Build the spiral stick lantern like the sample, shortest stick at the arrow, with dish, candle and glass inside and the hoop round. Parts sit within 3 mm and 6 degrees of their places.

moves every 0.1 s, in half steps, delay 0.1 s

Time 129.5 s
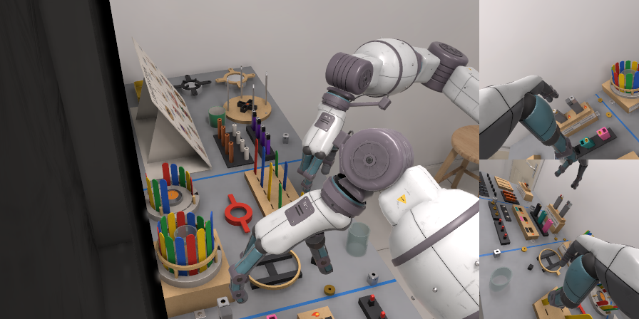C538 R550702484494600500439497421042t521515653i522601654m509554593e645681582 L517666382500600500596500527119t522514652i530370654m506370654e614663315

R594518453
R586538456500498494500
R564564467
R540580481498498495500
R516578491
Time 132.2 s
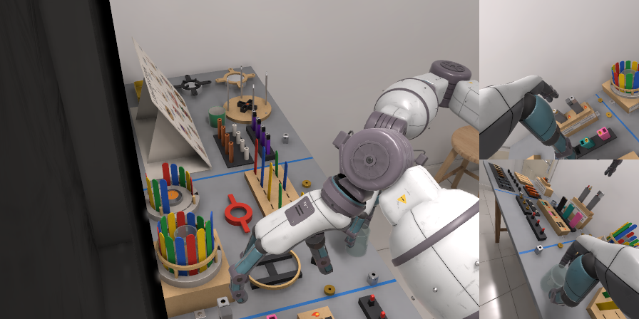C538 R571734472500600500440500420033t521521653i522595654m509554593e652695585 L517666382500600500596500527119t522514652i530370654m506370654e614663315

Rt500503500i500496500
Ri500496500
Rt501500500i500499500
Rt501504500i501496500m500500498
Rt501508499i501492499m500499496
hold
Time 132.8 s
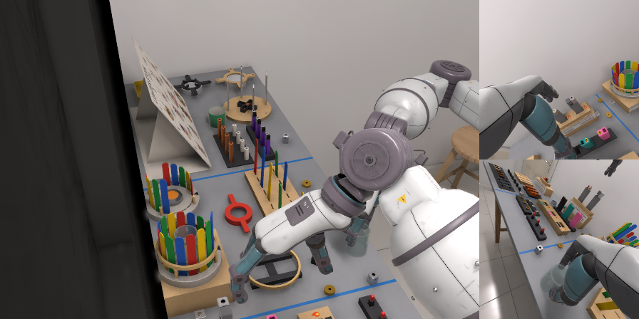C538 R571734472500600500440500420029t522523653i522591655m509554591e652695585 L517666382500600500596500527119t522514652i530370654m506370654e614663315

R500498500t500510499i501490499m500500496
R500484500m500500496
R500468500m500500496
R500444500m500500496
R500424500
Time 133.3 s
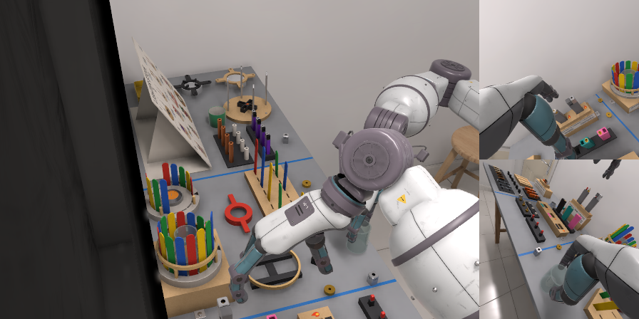C538 R571728472500600500440500420028t521524653i522591655m509553585e651693585 L517666382500600500596500527119t522514652i530370654m506370654e614663315

R500402500m500500496
R500390500
R500384500
R493386502501502498500m500501498
R470398510501510498500e475446488
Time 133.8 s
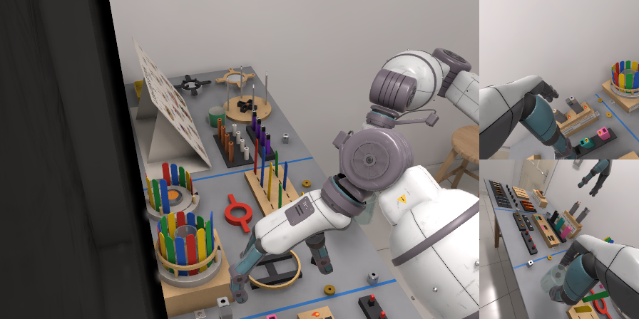C538 R571700473500600500439500421028t521524653i522591655m509554580e647682583 L517666382500600500596500527119t522514652i530370654m506370654e614663315

R444416521500520500500
R417452532500530500500m500502499
R399480538500536500500
R390502539500538500500
R390512540502538501500
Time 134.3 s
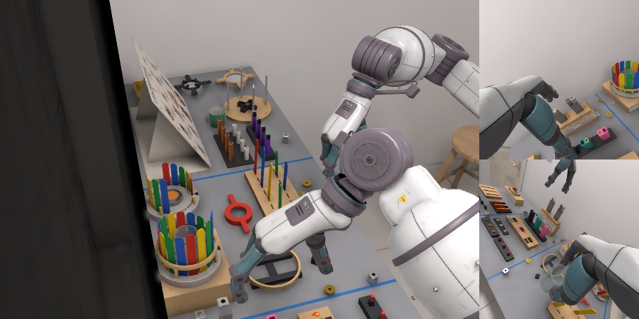C538 R550689480501600499421500438029t521524653i522591655m509556579e640671579 L517666382500600500596500527119t522514652i530370654m506370654e614663315

R390514540501538503500
R390516540501538503500e468474479
R390516540501540503500
R390516540501540503500
R390516540501540503500
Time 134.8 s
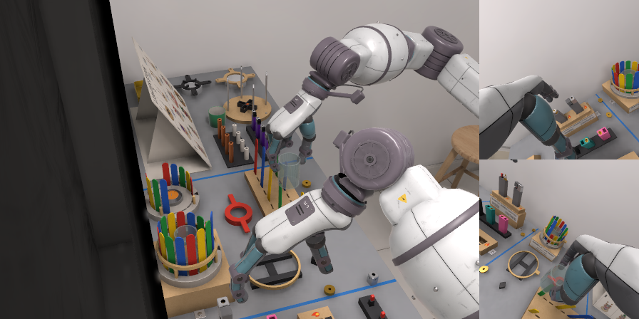C538 R522692491501600499405501468029t521524653i522591655m509556579e632663573 L517666382500600500596500527119t522514652i530370654m506370654e614663315

R390514540501538503500
R390516540501538503500
R390516540503538503500e446468451
R390516540503540503500e445474448
R390516540501540503500
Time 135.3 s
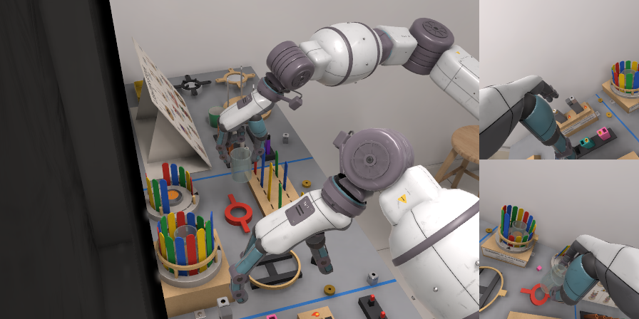C538 R495696501501600499400501501029t521524653i522591655m509556579e619654561 L517666382500600500596500527119t522514652i530370654m506370654e614663315

R390516540501540503500
R390516540501538503500
R390518540503538503500
R390524540503538503500
R399542538504536501500
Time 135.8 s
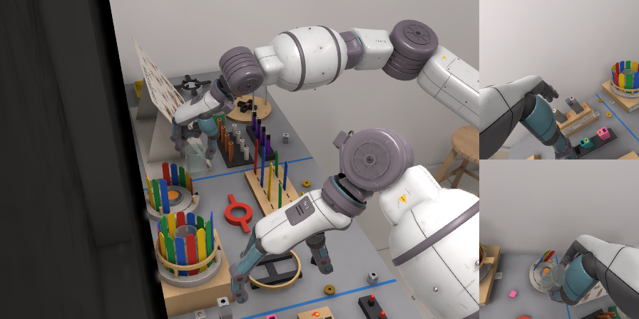C538 R467700511501600499406501534029t521524653i522591655m509556579e601649541 L517666382500600500596500527119t522514652i530370654m506370654e614663315

R411562534502532501500
R439584525503522503500
R464594516503512503500
R486584509503506503500
R498564506
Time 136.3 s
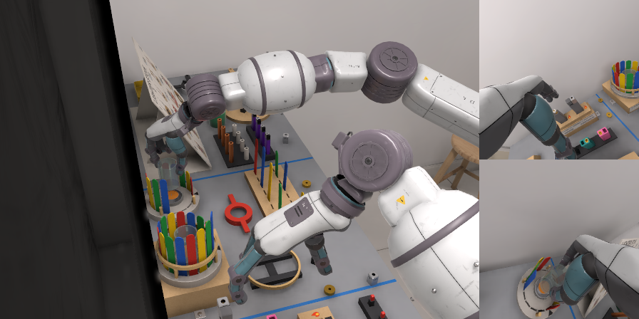C538 R453719517501600500413501549029t521524653i522591655m509556579e589657528 L517666382500600500596500527119t522514652i530370654m506370654e614663315

R502534501
hold
hold
hold
R502504501
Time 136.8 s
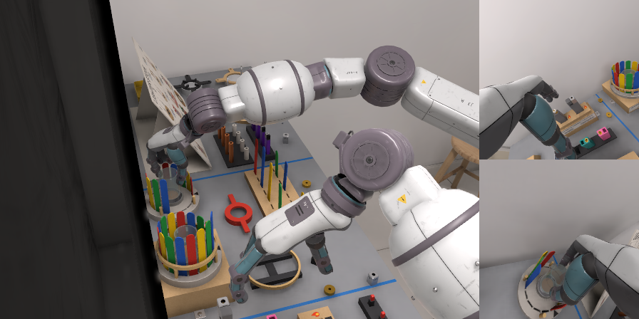C538 R453723517500600500413500549029t521524653i522591655m509556579e589658529 L517666382500600500596500527119t522514652i530370654m506370654e614663315

R502512501
R502518501
R501520498
R501520498
R501518498
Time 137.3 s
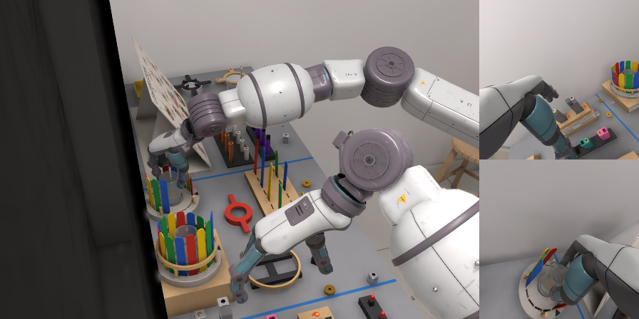C538 R454727517500600500413500549029t521524653i522591655m509556579e589659530 L517666382500600500596500527119t522514652i530370654m506370654e614663315

hold
R500504500
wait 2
Rt502510499
Rt502508499i501492499
Rt500503500i500497500
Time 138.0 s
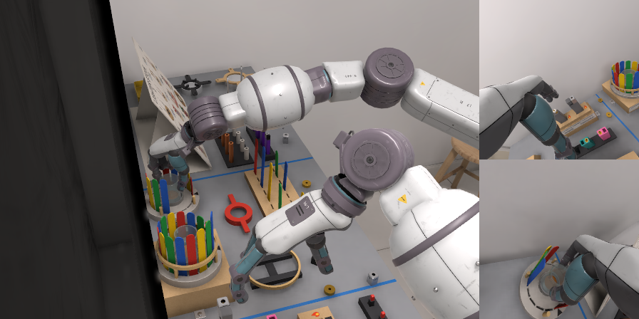C538 R454728516500600500413500549029t521524653i522591655m509556579e589660530 L517666382500600500596500527119t522514652i530370654m506370654e614663315

Rt499500500i500501500
Rt499499500
Ri500501500
Rt500499500
Rt500498500i500502500
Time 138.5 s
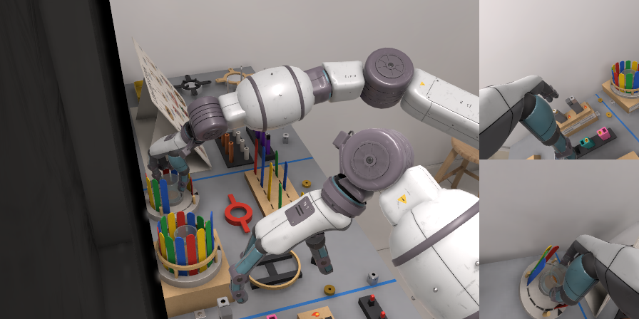C538 R454729517500600500413500549032t521522653i522593655m509556579e589660530 L517666382500600500596500527119t522514652i530370654m506370654e614663315

Rt500494500i499507500m500499503
Rt501492500i500508500m500498508
Rt501495500m500498509
Rt500498500m500499509
Rm500500506
Rm500501504
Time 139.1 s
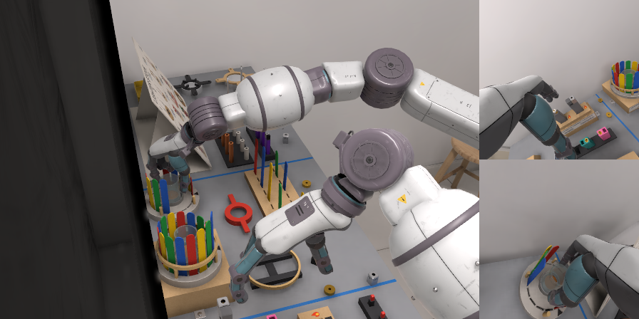C538 R454729517500600500413500549042t521515653i522600655m509554589e589660530 L517666382500600500596500527119t522514652i530370654m506370654e614663315

R500492500
R500480500m500500501
R500466500m500500501
R502460501
R502458501
